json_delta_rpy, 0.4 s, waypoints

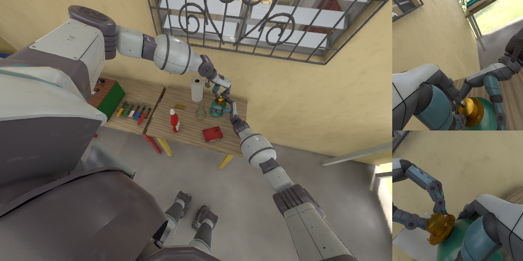R 720 205 86, 4 96 -26, 100 -4 1, 97, tips 21 -9 153, 31 109 155, 6 108 154. L 727 212 167, 2 1 -100, -66 75 -1, 17, tips 22 -39 152, 30 -79 154, 8 -73 151. Base. Camera 130 33 835, 39 24 -89, 52 -85 0

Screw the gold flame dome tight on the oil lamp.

{"right": {"position": {"x": 2.3, "y": 3.4, "z": -2.1}, "rotation": {"roll": -0.2, "pitch": 1.1, "yaw": 1.2}, "grip": 0.69, "thumb": {"thumb_x": 1.8, "thumb_y": 42.4, "thumb_z": 3.3}, "index": {"index_x": -1.4, "index_y": -25.7, "index_z": -1.8}, "middle": {"middle_x": -0.1, "middle_y": -12.4, "middle_z": -1.7}}, "left": {"position": {"x": -7.5, "y": -7.0, "z": -4.0}, "rotation": {"roll": -0.3, "pitch": 1.3, "yaw": -8.3}, "grip": 0.01, "thumb": {"thumb_x": 1.4, "thumb_y": -12.3, "thumb_z": -3.6}, "index": {"index_x": 2.0, "index_y": 9.4, "index_z": -2.8}, "middle": {"middle_x": 0.0, "middle_y": 0.1, "middle_z": 0.0}}, "base": {"forward": 0.1, "left": 0.0, "turn_left": 0.0}}
